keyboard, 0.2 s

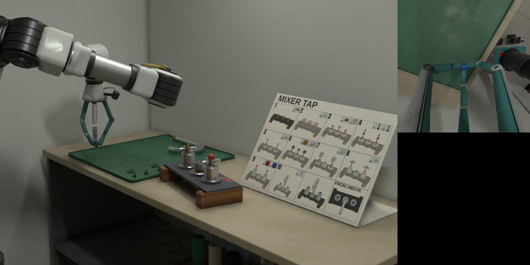R -341 506 1936, 0 100 1, -82 0 -57, 12, tips 0 -12 198, 11 6 199, -11 6 199. Base. Camera 571, 0 24 97, 100 -1 0

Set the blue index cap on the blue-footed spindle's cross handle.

> d37 r11 s26 e5 x12
